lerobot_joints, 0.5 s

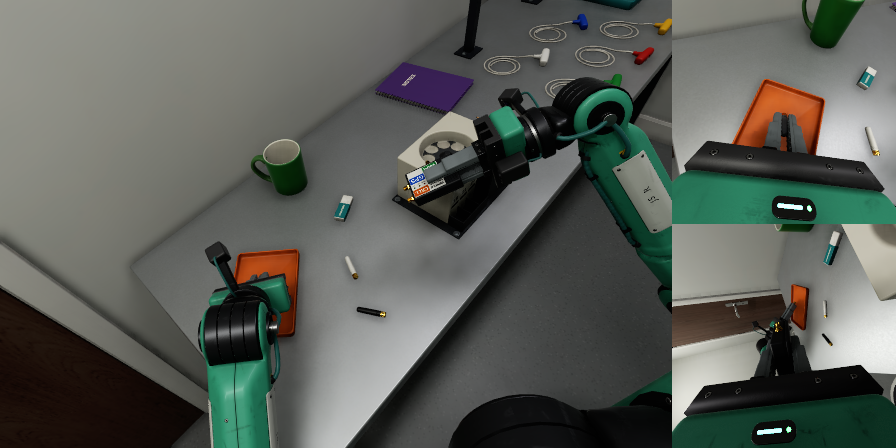R joints 42 -11 -40 102 -116 78 60, 462 251 195, -11 92 -37, 15 -35 -92, 21. L joints -28 35 45 133 -132 73 7, 412 552 38, 74 13 -66, 18 -98 0, 9. Torso joints 474. Camera 65 348 616, 62 9 -78, -1 -99 -13
{"right_j1.pos": 42.5, "right_j2.pos": -11.1, "right_j3.pos": -39.5, "right_j4.pos": 102.4, "right_j5.pos": -116.0, "right_j6.pos": 77.8, "right_j7.pos": 59.9, "right_grip.pos": 19, "left_j1.pos": -27.8, "left_j2.pos": 35.4, "left_j3.pos": 45.4, "left_j4.pos": 132.7, "left_j5.pos": -132.4, "left_j6.pos": 72.9, "left_j7.pos": 7.1, "left_grip.pos": 8, "t1.pos": 474.2}

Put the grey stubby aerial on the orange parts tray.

{"right_j1.pos": 42.5, "right_j2.pos": -11.1, "right_j3.pos": -39.5, "right_j4.pos": 102.4, "right_j5.pos": -116.0, "right_j6.pos": 77.8, "right_j7.pos": 59.9, "right_grip.pos": 0, "left_j1.pos": -28.2, "left_j2.pos": 34.3, "left_j3.pos": 44.4, "left_j4.pos": 131.9, "left_j5.pos": -133.4, "left_j6.pos": 71.3, "left_j7.pos": 6.1, "left_grip.pos": 0, "t1.pos": 474.2}
